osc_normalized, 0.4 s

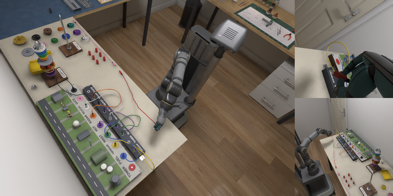R 439 228 122, 31 -3 -95, 84 48 26, 2, tips 15 28 90, 15 48 91, 6 38 53. Base. Camera 805 411 987, -43 -33 -84, -75 65 13

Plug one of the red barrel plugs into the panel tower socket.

[0.302, -0.149, 0.079, -0.370, -0.225, 0.178, 1.00, 0.002, 0.023, -0.013, 0.000, -0.014, -0.008, 0.000, 0.000, 0.000, 0.000, 0.000, 0.000]
